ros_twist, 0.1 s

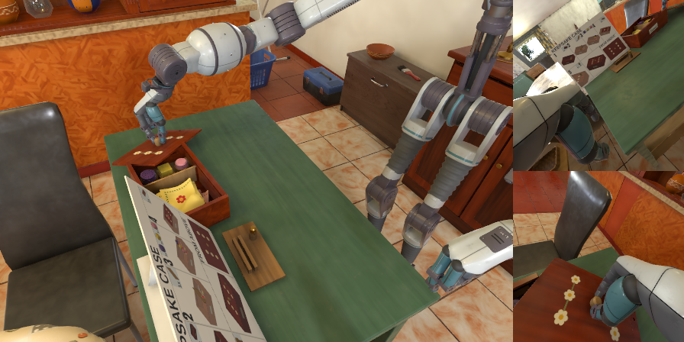R 814 -507 74, 2 30 -95, 42 -87 -27, 5, tips 21 39 153, 24 75 155, 9 55 82. L 552 329 106, 0 0 -100, -94 35 0, 33, tips 21 -21 153, 22 -95 154, 9 -54 93. Base. Camera 1061 368 695, -44 -60 -67, -81 59 0

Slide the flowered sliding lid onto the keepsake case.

right_twist: {linear: {x: -0.017, y: -0.027, z: 0.007}, angular: {x: 0.00, y: 0.00, z: 0.00}}
right_gripper: {position: 0.000}
right_thumb: {thumb_x: 0.001, thumb_y: 0.010, thumb_z: -0.005}
right_index: {index_x: 0.001, index_y: -0.011, index_z: -0.009}
right_middle: {middle_x: 0.000, middle_y: 0.000, middle_z: 0.000}
left_twist: {linear: {x: 0.000, y: 0.000, z: 0.000}, angular: {x: 0.00, y: 0.00, z: 0.00}}
left_gripper: {position: 0.033}
left_thumb: {thumb_x: 0.000, thumb_y: 0.000, thumb_z: 0.000}
left_index: {index_x: 0.000, index_y: 0.000, index_z: 0.000}
left_middle: {middle_x: 0.000, middle_y: 0.000, middle_z: 0.000}
cmd_vel: {linear: {x: 0.000, y: 0.000}, angular: {z: 0.00}}
